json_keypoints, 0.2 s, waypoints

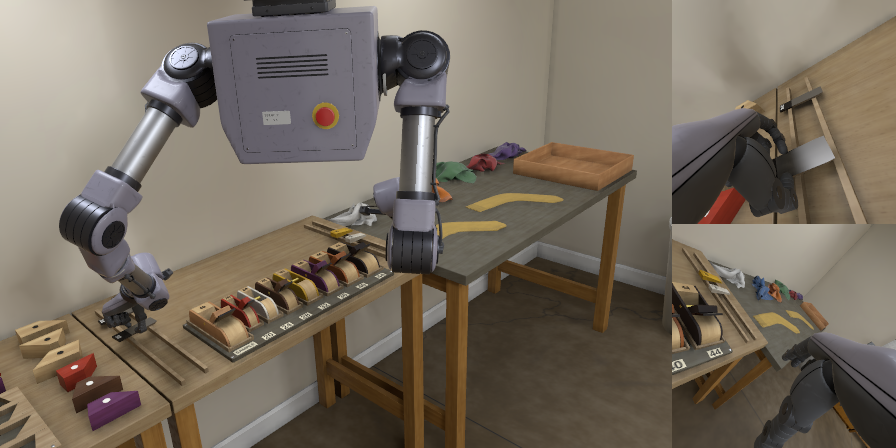R 330 -196 1022, 7 -13 -99, 94 -32 11, 96, tips 15 -12 123, 26 105 124, 5 106 125, -16 106 122, -40 102 103. L 105 508 896, 0 -1 -100, -39 -92 1, 15, tips 14 -25 110, 22 -65 110, 5 -45 64, -12 -42 58, -28 -39 52. Base. Camera -1124 -195 1698, 91 12 -39, 10 -99 -6
{"right": {"points": [321.7, -180.2, 1140.3, 275.9, -176.8, 1015.1, 385.0, -214.3, 1028.0], "thumb": [15.0, -12.1, 123.1], "index": [25.9, 105.4, 124.4], "middle": [5.0, 106.3, 125.3], "ring": [-16.1, 106.2, 121.7], "little": [-39.7, 102.0, 103.2]}, "left": {"points": [105.3, 509.3, 1015.6, 98.4, 492.3, 895.7, 111.9, 524.5, 895.5], "thumb": [14.5, -24.7, 110.0], "index": [22.5, -64.5, 110.4], "middle": [5.0, -44.7, 64.4], "ring": [-11.7, -42.3, 57.8], "little": [-27.5, -39.3, 52.1]}, "base": [0.0, 0.0, 0.000]}

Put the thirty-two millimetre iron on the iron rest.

{"right": {"points": [321.6, -180.5, 1140.4, 275.8, -177.1, 1015.3, 384.9, -214.5, 1028.2], "thumb": [15.0, -12.0, 123.1]}, "left": {"points": [105.6, 509.8, 1016.4, 101.4, 499.4, 896.5, 109.3, 518.3, 896.4], "thumb": [19.4, -54.7, 92.0], "index": [20.4, -38.5, 91.4], "middle": [5.0, -44.9, 64.2], "ring": [-11.7, -42.3, 56.8], "little": [-27.5, -39.3, 51.9]}}
